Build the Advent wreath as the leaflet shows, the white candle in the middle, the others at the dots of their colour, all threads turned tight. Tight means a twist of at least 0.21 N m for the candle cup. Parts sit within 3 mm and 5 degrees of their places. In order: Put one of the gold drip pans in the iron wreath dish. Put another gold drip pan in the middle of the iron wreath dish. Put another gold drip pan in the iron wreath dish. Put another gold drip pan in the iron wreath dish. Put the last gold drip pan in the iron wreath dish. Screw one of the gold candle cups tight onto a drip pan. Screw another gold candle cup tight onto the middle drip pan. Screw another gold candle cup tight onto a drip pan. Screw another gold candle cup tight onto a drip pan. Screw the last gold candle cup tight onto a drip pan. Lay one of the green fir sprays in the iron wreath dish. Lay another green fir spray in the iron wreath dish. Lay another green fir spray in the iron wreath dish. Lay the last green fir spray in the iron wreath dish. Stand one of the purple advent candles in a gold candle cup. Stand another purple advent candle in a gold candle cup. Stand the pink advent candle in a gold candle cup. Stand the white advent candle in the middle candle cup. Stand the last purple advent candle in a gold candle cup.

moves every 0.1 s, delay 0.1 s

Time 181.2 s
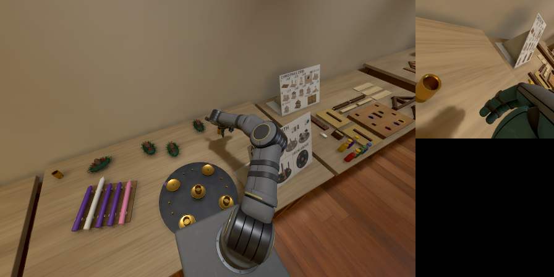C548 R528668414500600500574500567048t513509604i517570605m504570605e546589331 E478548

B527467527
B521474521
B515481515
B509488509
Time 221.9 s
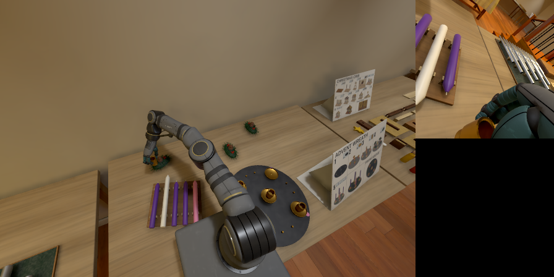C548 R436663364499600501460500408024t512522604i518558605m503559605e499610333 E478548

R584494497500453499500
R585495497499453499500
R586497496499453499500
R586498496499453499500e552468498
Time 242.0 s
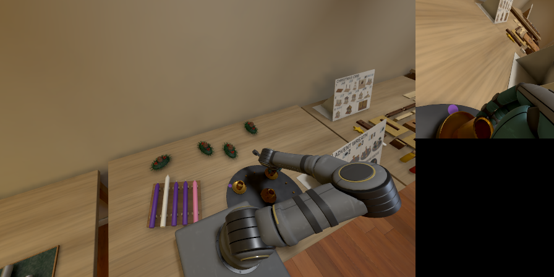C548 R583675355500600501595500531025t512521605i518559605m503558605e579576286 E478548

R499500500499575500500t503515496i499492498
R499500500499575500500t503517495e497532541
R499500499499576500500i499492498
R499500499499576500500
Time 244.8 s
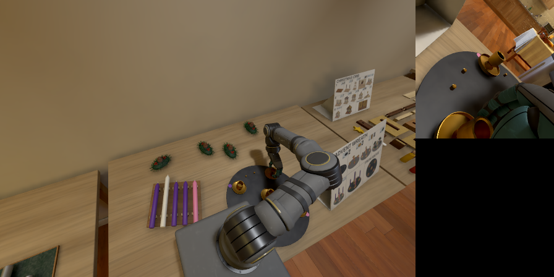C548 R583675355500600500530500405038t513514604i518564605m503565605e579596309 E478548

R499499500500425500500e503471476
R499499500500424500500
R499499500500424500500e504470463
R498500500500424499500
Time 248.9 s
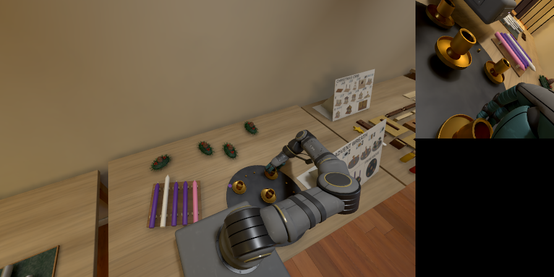C548 R582675355500600500406500465032t513516604i518561605m503560605e586602296 E478548

R499500501500431499500t500499500
R499499501500426499500
R500499501500425500500e487488518
R500499500499424500500
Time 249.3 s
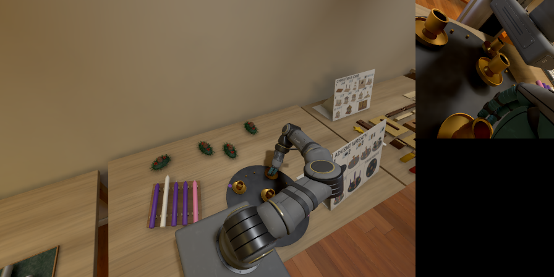C548 R582675355500600501450501414038t513513604i518564605m503564605e581602306 E478548

R500499500499424499500
R499499500499424499500e497475494
R499499501500424499500
R499499501500424500500
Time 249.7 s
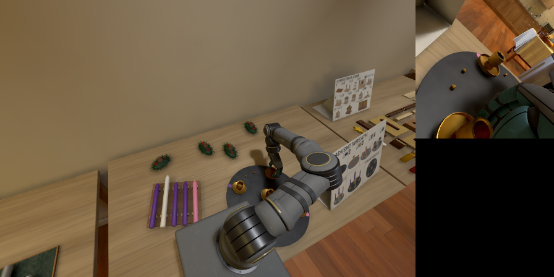C548 R583675355500600500530500405038t513513604i518564605m503564605e579595308 E478548

R499499500500425500500e503470473
R499499500500425500500
R499499500500425500500e504471460
R499500500500425500500
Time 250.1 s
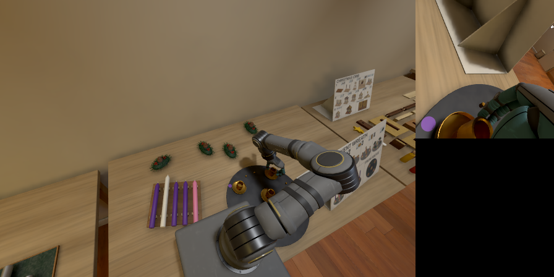C548 R583675355500600500590500457038t513513604i518564605m503564605e579586301 E478548

R498500499500425500500e502474450
R498500499500427500500t500503500i500498500m500498500
R498499499500442500500t500509500i500492500m500492500
R498499499500461500500t500503500i500498500m500499500e499490472
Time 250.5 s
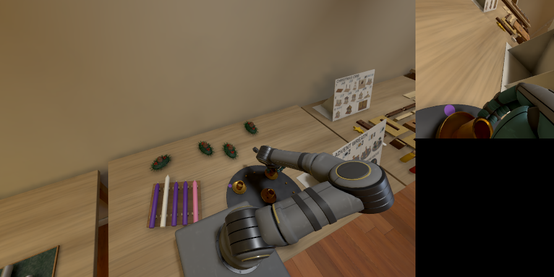C548 R583675355500600500593500537038t513514604i517564605m503564605e580577287 E478548

R499500500501479500500t500511498i500493499m500497500
Rt501519495i500488497m501496499
Rt502525491i500483495m501492497
Ri499483495
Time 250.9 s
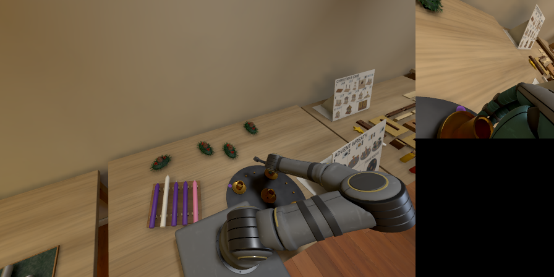C548 R582675355500600500575500567026t513522604i518560605m503560605e580575280 E478548

Rt502524491i499481494m500491497
hold
R500499501500508500500
R500499501499521500500t502524491
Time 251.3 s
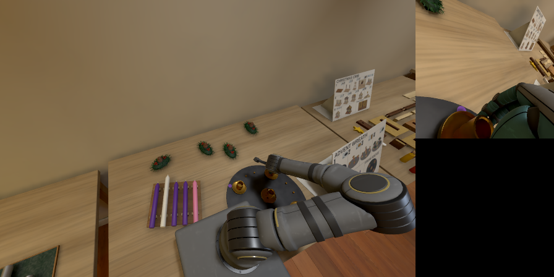C548 R582675355500600500574500567024t514523604i518559605m503559604e580575279 E478548

R500500501499537500500e501509526
R500500500499553500500
R500499500500564500500e501522543
R500499500500570499500
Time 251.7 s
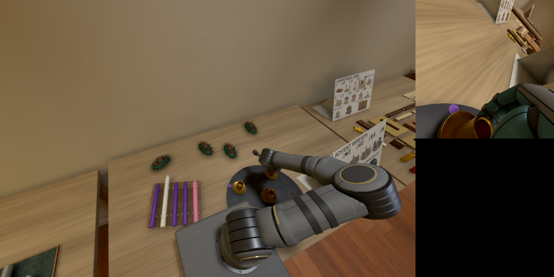C548 R583675355499600500595501532023t513522604i518559605m503558604e580577286 E478548

R500500500499572499500e498530545
R500500499499573499500
R500500499498569500500t504526490i499483495m501493498
R500499499499563500500e497527526
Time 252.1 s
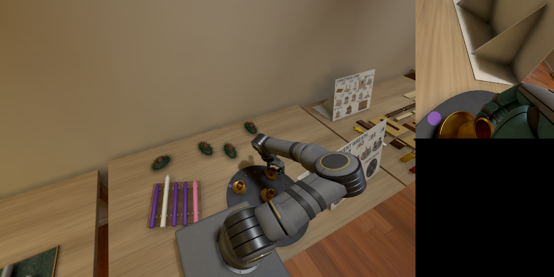C548 R583675355500600501590501456023t512522604i518558605m503558604e580585299 E478548

R499499499499553500500
R500499499499543500500
R500499499499536500500
R500500499499532500500
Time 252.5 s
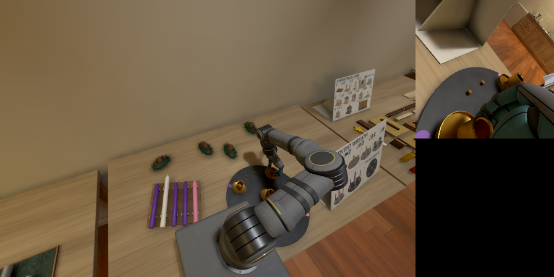C548 R582675355500600500552500414023t513522604i519558605m504558605e579593306 E478548

R500500499500530500500
R500500498500530500500
R499499498500530500500e503512501
R499499498500530500500
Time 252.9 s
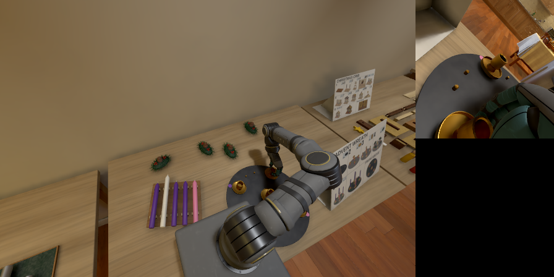C548 R583675355500600500520500402023t513522604i519558605m504558604e578596308 E478548

R499499499500530500500
R499500499500529500500t505527489m500494498
R499499499500529500500
R499499499500530500500
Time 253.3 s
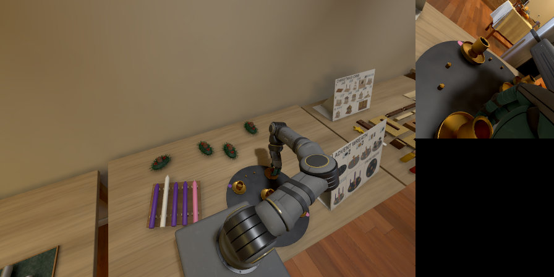C548 R582675355500600500488500401023t512522604i520557605m504557604e579600309 E478548

R499499499500527500500t507527489
R499499499500521500500
R498499499500515500500
R498499499500512500500t510527489i497484494
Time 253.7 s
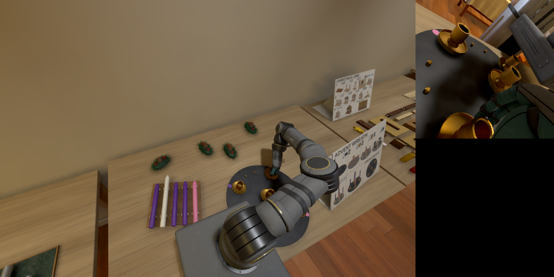C548 R583675355500600500462500407023t510522604i520557605m504557604e580601308 E478548

R498499499500511500500
R499499500500498500500
hold
hold
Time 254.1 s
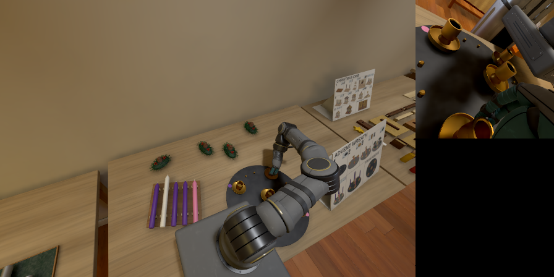C548 R583675355500600499457499410023t510522604i519557605m504557604e580602307 E478548

Rt511528489
hold
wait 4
R499499500500499500500t507521493i498487496m500496499
R499499500500498500500t503507499i499496499m500499500
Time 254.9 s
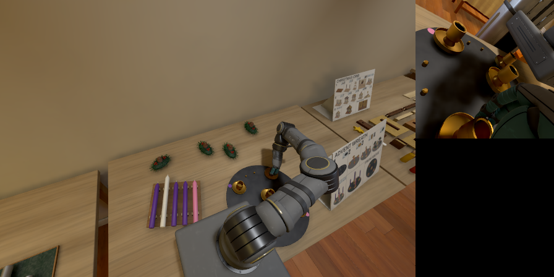C548 R583675355500600499460499408023t513522604i519557605m504557604e580602308 E478548

R499499500500496500500t500499500i500501500m500501500
R499499499501496500500t500499500i500501500m500501500
Rt500499500i500502500m500502500
R500499500t500499500i500502500m500503500
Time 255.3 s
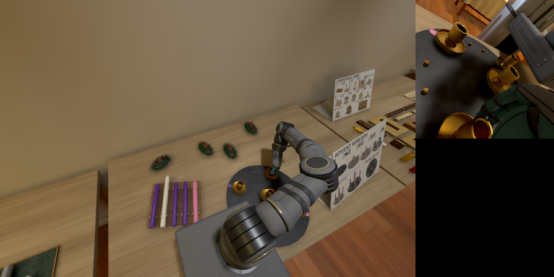C548 R583675355500600499463499407027t513519604i519559605m504558605e580601308 E478548

Rt500494500i500506500m500506500
Rt500493499i499506500m500506500
Rt500494500i499504500
Rt500498500
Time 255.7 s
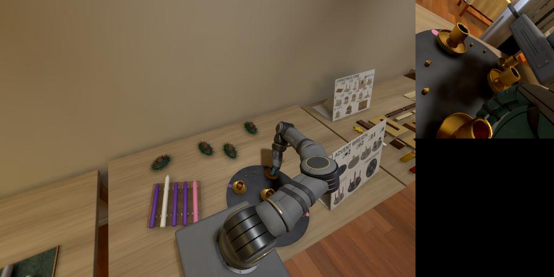C548 R583675355500600500464500407037t512514604i519564605m504563605e580601308 E478548

Re498496502
Re494488505
Re488479510
R499500500e485477513
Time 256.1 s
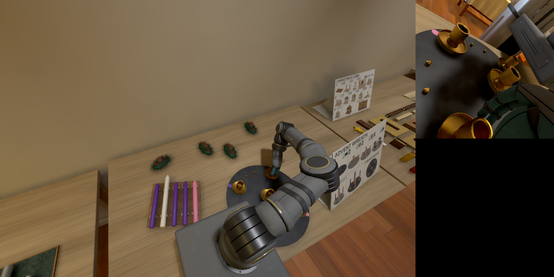C548 R583675355500600500464500407041t512512604i518565605m504565605e579600309 E478548

Re482476515
Ri499500500e482479514
hold
hold
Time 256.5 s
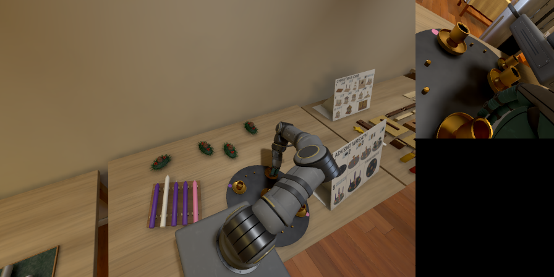C548 R583675355500600500464500407040t512512604i518565605m504565605e574593313 E478548

hold
hold
hold
R500488501
R497478502500497500500
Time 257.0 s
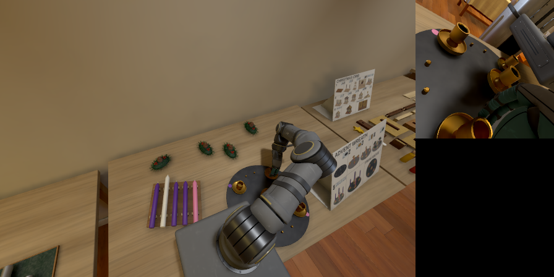C548 R583675355500600500464500407040t512512604i517565605m504565605e573591314 E478548

R484474511500487500500
R467477520500475500500
R452482528499464500500
R444484531500458500500
